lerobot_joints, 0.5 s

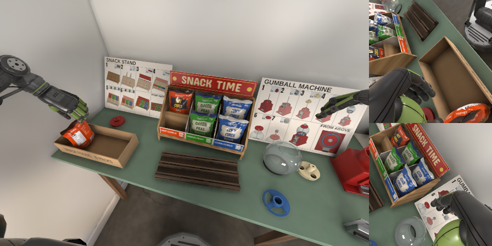R joints 111 85 -77 120 -77 81 -169, 377 -321 337, 0 1 -100, 89 46 0, 96, tips 15 -12 123, 21 106 124, 4 106 125, -13 107 122, -28 104 102. L joints 96 75 -93 65 118 -89 -104, 449 524 181, 18 19 -97, 1 98 19, 37, tips 15 -21 124, 21 -73 126, 4 -73 126, -12 -74 122, -27 -76 109. Torso joints 460. Base. Head 9 45. Camera 102 14 581, 70 11 -71, 16 -99 0
{"right_j1.pos": 110.8, "right_j2.pos": 85.3, "right_j3.pos": -77.1, "right_j4.pos": 119.6, "right_j5.pos": -77.2, "right_j6.pos": 81.2, "right_j7.pos": -168.6, "right_grip.pos": 100, "right_thumb_x.pos": 14.9, "right_thumb_y.pos": -12.0, "right_thumb_z.pos": 123.1, "right_index_x.pos": 21.1, "right_index_y.pos": 105.6, "right_index_z.pos": 124.2, "right_middle_x.pos": 4.0, "right_middle_y.pos": 106.3, "right_middle_z.pos": 125.3, "right_ring_x.pos": -12.5, "right_ring_y.pos": 106.7, "right_ring_z.pos": 121.6, "right_little_x.pos": -28.1, "right_little_y.pos": 104.4, "right_little_z.pos": 102.2, "left_j1.pos": 96.0, "left_j2.pos": 74.8, "left_j3.pos": -93.3, "left_j4.pos": 65.0, "left_j5.pos": 117.8, "left_j6.pos": -88.7, "left_j7.pos": -104.2, "left_grip.pos": 39, "left_thumb_x.pos": 14.8, "left_thumb_y.pos": -20.8, "left_thumb_z.pos": 124.4, "left_index_x.pos": 20.7, "left_index_y.pos": -72.6, "left_index_z.pos": 125.8, "left_middle_x.pos": 4.1, "left_middle_y.pos": -73.0, "left_middle_z.pos": 125.6, "left_ring_x.pos": -12.4, "left_ring_y.pos": -73.6, "left_ring_z.pos": 121.9, "left_little_x.pos": -27.2, "left_little_y.pos": -75.6, "left_little_z.pos": 109.3, "t1.pos": 460.2, "forward.pos": 0.0, "left.pos": 0.0, "turn_left.pos": 0.0, "pan.pos": 9.0, "tilt.pos": 45.1}

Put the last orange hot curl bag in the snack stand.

{"right_j1.pos": 110.9, "right_j2.pos": 85.3, "right_j3.pos": -77.0, "right_j4.pos": 119.6, "right_j5.pos": -77.1, "right_j6.pos": 81.3, "right_j7.pos": -168.6, "right_grip.pos": 100, "right_thumb_x.pos": 14.9, "right_thumb_y.pos": -12.0, "right_thumb_z.pos": 123.1, "right_index_x.pos": 21.1, "right_index_y.pos": 105.6, "right_index_z.pos": 124.3, "right_middle_x.pos": 3.9, "right_middle_y.pos": 106.3, "right_middle_z.pos": 125.3, "right_ring_x.pos": -12.6, "right_ring_y.pos": 106.7, "right_ring_z.pos": 121.6, "right_little_x.pos": -28.2, "right_little_y.pos": 104.3, "right_little_z.pos": 102.2, "left_j1.pos": 94.8, "left_j2.pos": 72.4, "left_j3.pos": -91.7, "left_j4.pos": 54.6, "left_j5.pos": 114.8, "left_j6.pos": -95.1, "left_j7.pos": -116.8, "left_grip.pos": 39, "left_thumb_x.pos": 14.9, "left_thumb_y.pos": -20.9, "left_thumb_z.pos": 124.4, "left_index_x.pos": 20.7, "left_index_y.pos": -73.0, "left_index_z.pos": 125.6, "left_middle_x.pos": 4.1, "left_middle_y.pos": -72.9, "left_middle_z.pos": 125.5, "left_ring_x.pos": -12.4, "left_ring_y.pos": -73.6, "left_ring_z.pos": 121.9, "left_little_x.pos": -27.2, "left_little_y.pos": -75.7, "left_little_z.pos": 109.3, "t1.pos": 460.3, "forward.pos": 0.0, "left.pos": 0.1, "turn_left.pos": 0.0, "pan.pos": 9.0, "tilt.pos": 45.1}
